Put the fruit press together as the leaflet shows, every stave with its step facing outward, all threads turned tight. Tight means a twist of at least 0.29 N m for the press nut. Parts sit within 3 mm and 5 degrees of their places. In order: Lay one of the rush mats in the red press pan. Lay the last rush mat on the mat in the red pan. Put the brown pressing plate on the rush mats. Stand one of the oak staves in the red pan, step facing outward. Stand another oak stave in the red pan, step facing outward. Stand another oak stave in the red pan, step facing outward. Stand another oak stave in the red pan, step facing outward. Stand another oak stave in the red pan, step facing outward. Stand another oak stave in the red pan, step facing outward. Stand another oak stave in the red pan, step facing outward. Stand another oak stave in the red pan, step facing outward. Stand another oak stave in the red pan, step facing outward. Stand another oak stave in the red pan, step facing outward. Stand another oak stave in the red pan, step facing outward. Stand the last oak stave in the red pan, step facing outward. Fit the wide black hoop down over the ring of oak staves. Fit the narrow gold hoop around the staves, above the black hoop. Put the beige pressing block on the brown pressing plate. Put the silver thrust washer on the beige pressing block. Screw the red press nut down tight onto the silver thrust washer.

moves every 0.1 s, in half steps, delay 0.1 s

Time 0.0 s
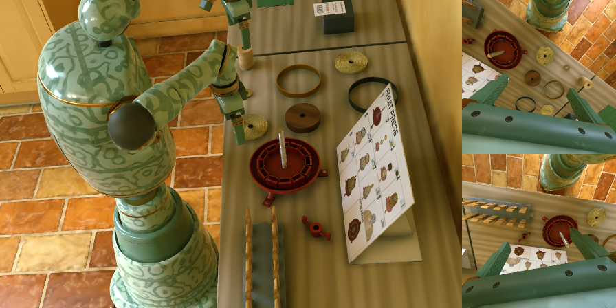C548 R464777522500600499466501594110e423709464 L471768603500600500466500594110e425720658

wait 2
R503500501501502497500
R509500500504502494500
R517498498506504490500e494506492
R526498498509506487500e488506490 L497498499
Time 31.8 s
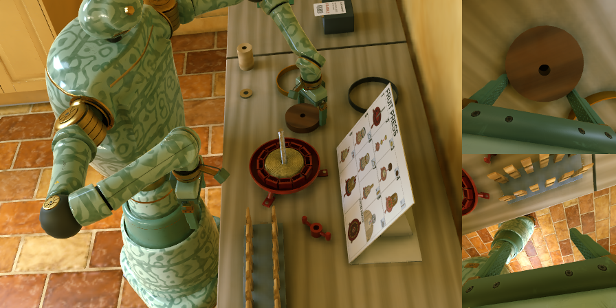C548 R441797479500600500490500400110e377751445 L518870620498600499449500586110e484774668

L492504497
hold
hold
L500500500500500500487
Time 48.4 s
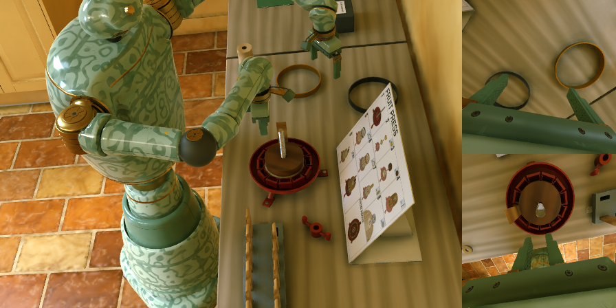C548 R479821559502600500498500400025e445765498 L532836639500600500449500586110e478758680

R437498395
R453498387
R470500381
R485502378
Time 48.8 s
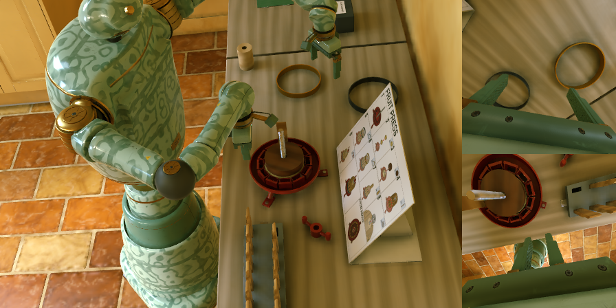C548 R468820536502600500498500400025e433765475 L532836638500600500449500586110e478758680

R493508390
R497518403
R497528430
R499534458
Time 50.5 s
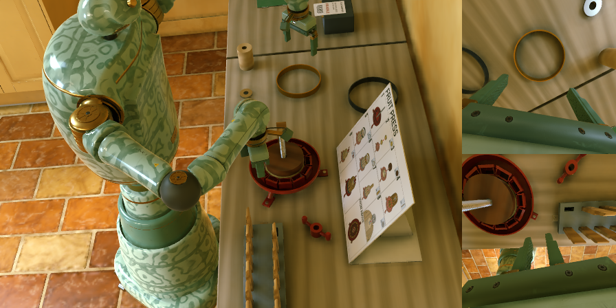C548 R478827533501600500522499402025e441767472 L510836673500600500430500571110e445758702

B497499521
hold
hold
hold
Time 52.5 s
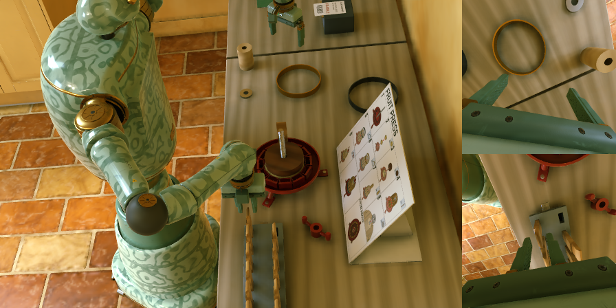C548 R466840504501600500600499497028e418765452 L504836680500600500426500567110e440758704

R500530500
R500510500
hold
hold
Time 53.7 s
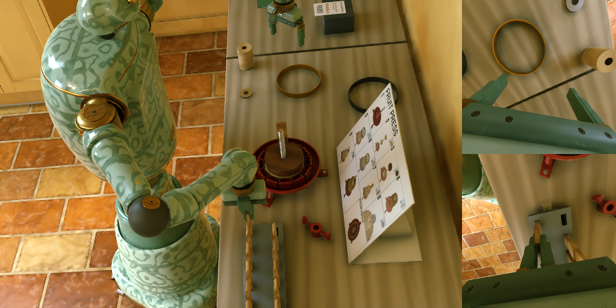C548 R466843504500600500600500499007e419767453 L504836680500600501426500567110e440758704

R504436503500506500500
R515438513500518500500
R530444525499530503500
R554454542497548504500
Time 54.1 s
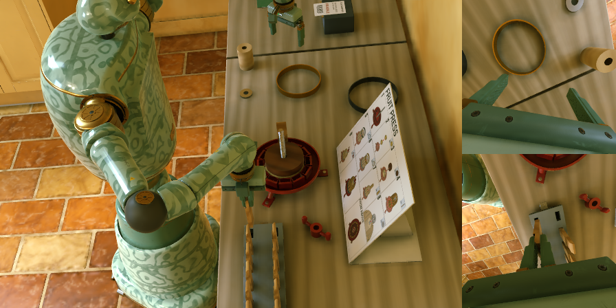C548 R468830505501600500599499489007e418763453 L504836680500600501426500567110e440758704

R576464559496564502500e585480554
R588476570496576502500
R592484577495584503500
R583490586494590501500
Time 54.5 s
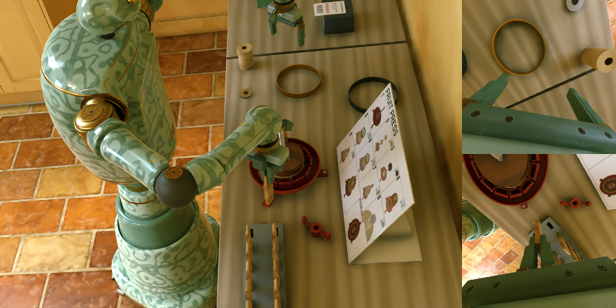C548 R485823519497600497582501443007e435759464 L504836680500600501426500567110e440758704

R576492594493592499500
R564492602493592499500
R554490609491594500500
R541492616491590500500
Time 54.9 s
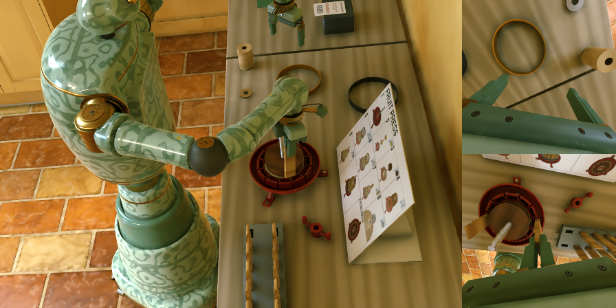C548 R501821544493600495517496402007e455761493 L504836680500600501426500567110e440758704

R531496616490584498500
R524504613490574498500
R521514601493562499500
R513528572495546498500
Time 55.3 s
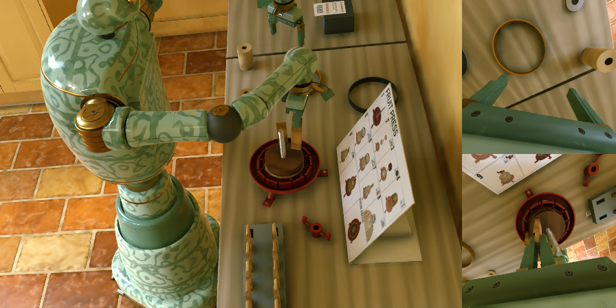C548 R506821565491599493468490406007e460762513 L504836680500600501426500567110e440758704

R504538545496530497500
R492538520499514498500
R481532507499506498500
R483520502
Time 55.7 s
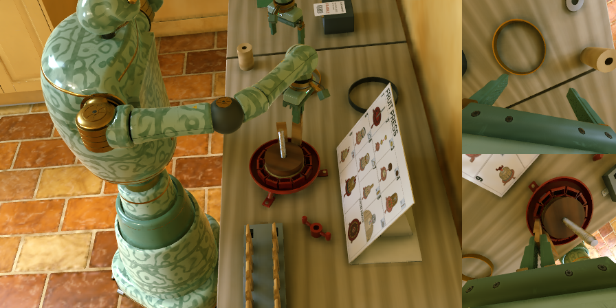C548 R505828574491599493450489414007e461767525 L504836680500600501426500567110e440758704

hold
hold
hold
R499500498
R501502497503500501500
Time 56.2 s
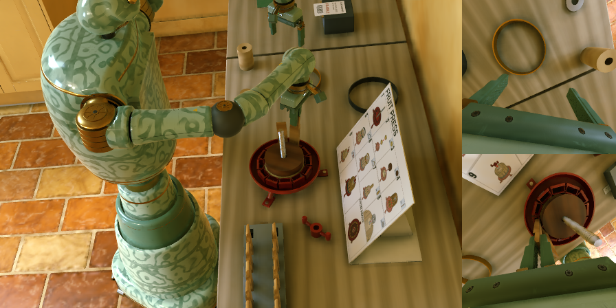C548 R504830574491599493450489414007e461769524 L504836680500600500426500567110e440758704

R503504496
R505504497
R506502499
R502504499501500497500
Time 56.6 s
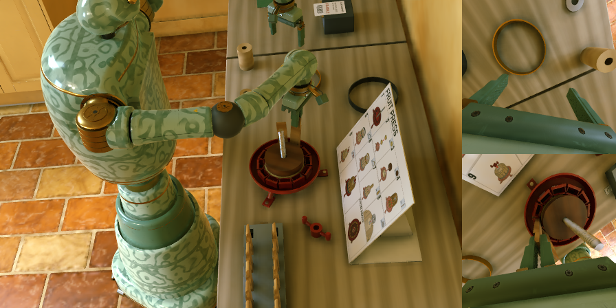C548 R505831574490599494450490414007e461770524 L504836680500600501426500567110e440758704

R496504497503500492500
R494502496505498488500
R495500494506498490500
R495502494505500491500
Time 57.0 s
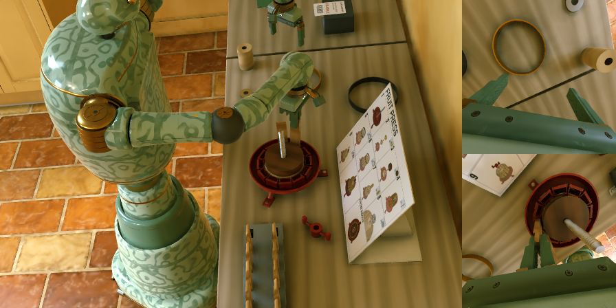C548 R504831573495600497450495414007e461771520 L504836680500600500426500567110e440758704

R494504496503500492500
R494504496503500492500
R494504496504500494500e495518480
R495506498e496516488
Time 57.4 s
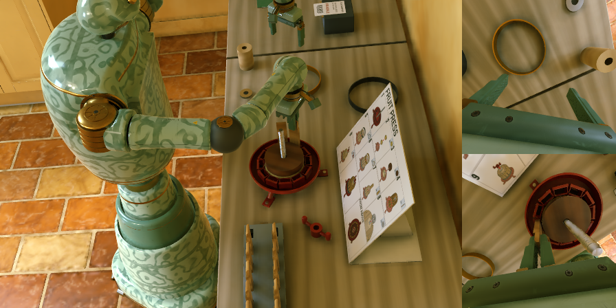C548 R502832572501600501450501413007e460774513 L504836680500600500426500567110e440758704

R496510497
R497510499
R497510499
R497510499
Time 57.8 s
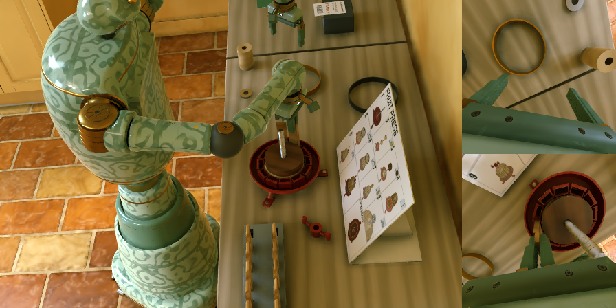C548 R502834572501600501450501414007e459775512 L504836680500600500426500567110e440758704

R497512499
hold
hold
R500498500500500500500
hold
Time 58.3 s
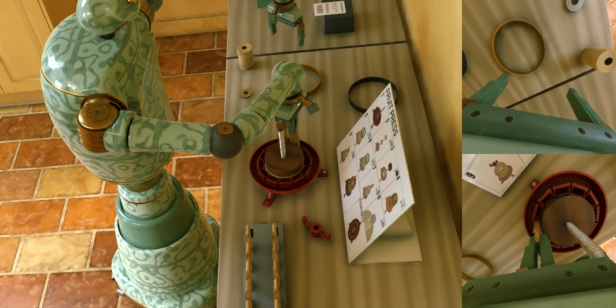C548 R502836572502600501450502414007e459776512 L504836680500600500426500567110e440758704

hold
hold
R497500499500500500518
hold
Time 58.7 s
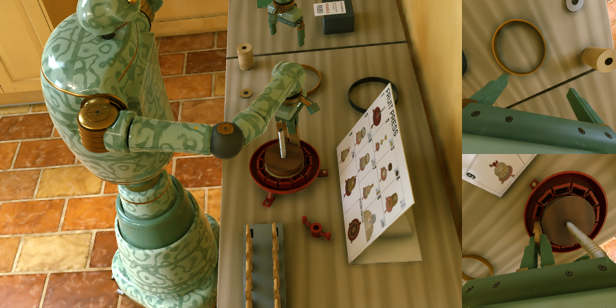C548 R502836572501600501450502414007e459776512 L504836680500600501426500567110e440758704

hold
R500498500
R500492500
R498472501
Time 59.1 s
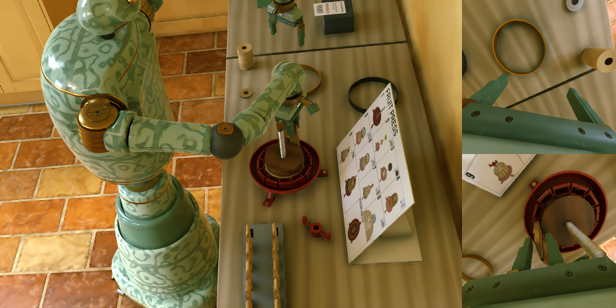C548 R502836572501600501450502414025e459776512 L504836680500600500426500567110e440758704

R498454496500496500500
R499446489500490500500
R500450478500484500503
R503464452500472500500
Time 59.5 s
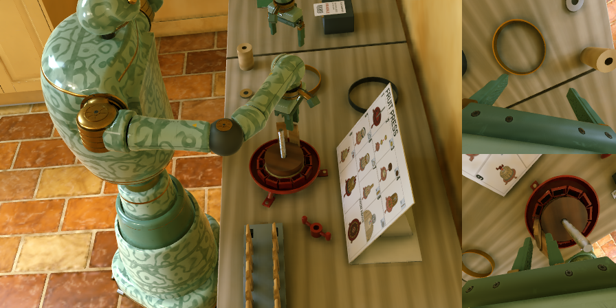C548 R502826571501600501454502411025e460769509 L504836680500600500426500567110e440758704

R506478426500460500500
R509492400499444498500
R509502386499430498500
R503510380500418500500
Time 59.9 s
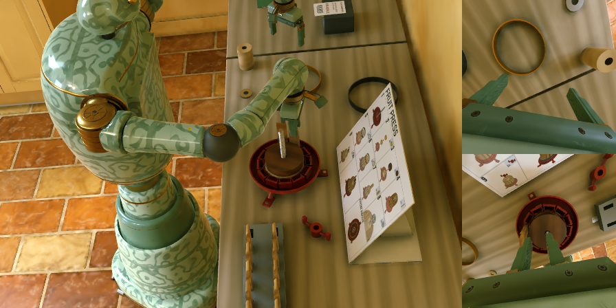C548 R504823556502600501481501402028e457766499 L504836680500600500426500567110e440758704

R494514380500414500500
R482516382497412499500
R472514384497408499500
R460514388500408500500
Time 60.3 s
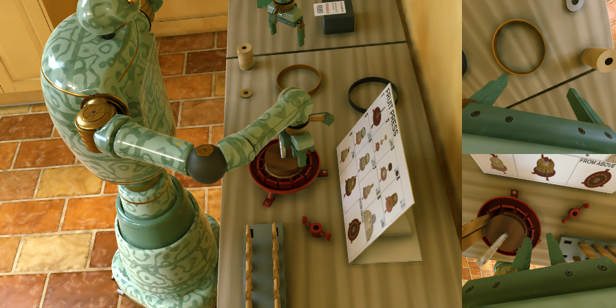C548 R503826527501600500550499414028e447763477 L504836680500600500426500567110e440758704

R449516392500412500500
R440516396497416499500
R436520402498422501500
R441528413498432501500
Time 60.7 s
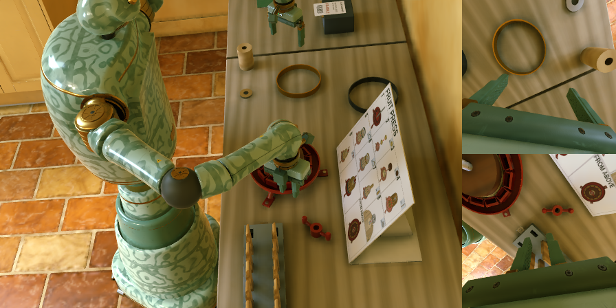C548 R493830503501600499592498462028e431762461 L504836680500600500426500567110e440758704

R451536428500446500500
R467546452500462500500
R480550474498476501500
R493552490
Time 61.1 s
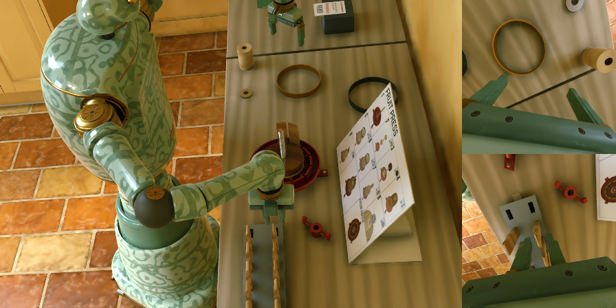C548 R484837490501600500600499495028e423764455 L504836680500600500426500567110e440758704

R498548496
R500528500500500500500
hold
hold
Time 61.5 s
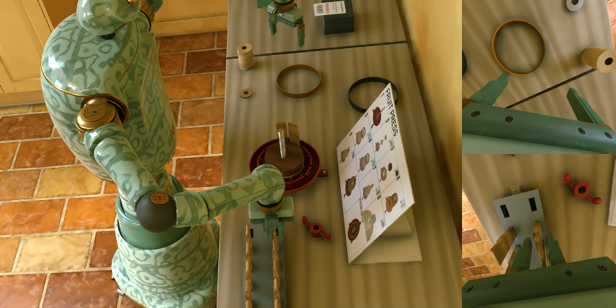C548 R484847489501600499600499500028e423767455 L504836680500600501426500567110e440758704

R498498501
hold
R500500500500500500472
hold
hold
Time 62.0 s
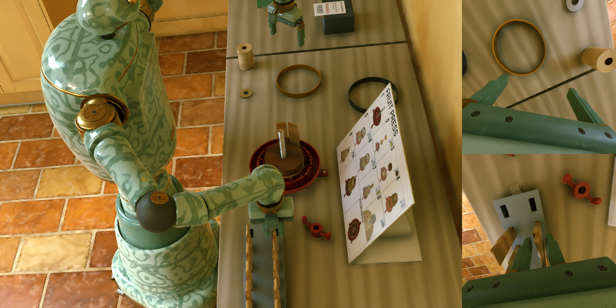C548 R484847489501600499600499500014e423767455 L504836680500600501426500567110e440758704

hold
R498492501
R500472500
R500448500
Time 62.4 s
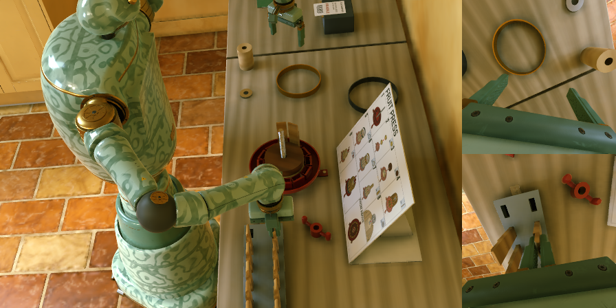C548 R483845489501600499600499500007e423767455 L504836680500600501426500567110e440758704

R498436505500502500500
R498436514500506500500
R500442536500512500500
R501452564499518498500
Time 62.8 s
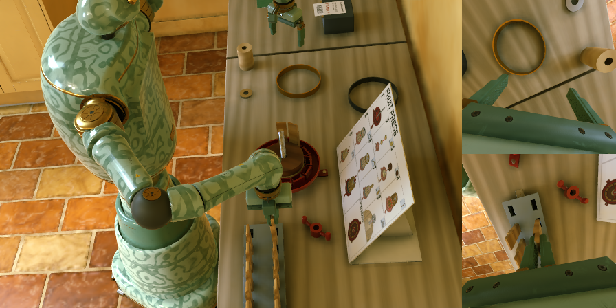C548 R483831493501600499600499495007e423761455 L504836680500600501426500567110e440758704

R499462597498528496500
R498470617498536496500
R498476628498542496500
R500480627500546496500
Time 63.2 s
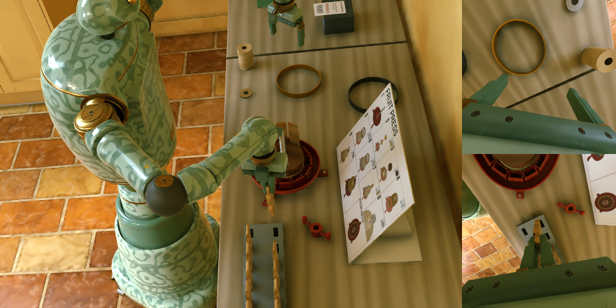C548 R483824516504600497595495470007e434759463 L504836680500600501426500567110e440758704

R499484630499548494500
R498484628501548493500
R498486628501548493500
R499486630501548493500
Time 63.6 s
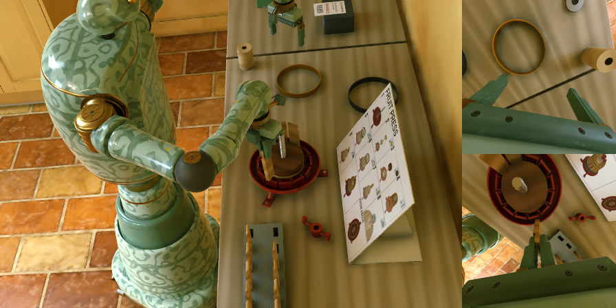C548 R482821544508600495578491438007e449760480 L504836680500600501426500567110e440758704

R499490630501544493500
R498496626501540493500
R499506610502534495500
R500516585502524495500
